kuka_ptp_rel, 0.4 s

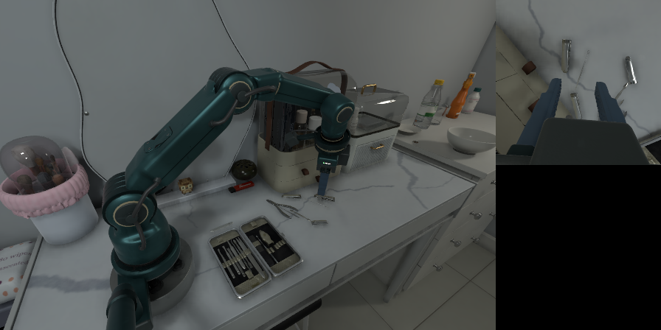R joints 0 44 63 14 58 42, 427 8 839, 27 21 -94, -69 -63 -34, 40. Camera 41 -320 1180, 39 76 -52, 89 -45 0

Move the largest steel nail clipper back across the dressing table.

END
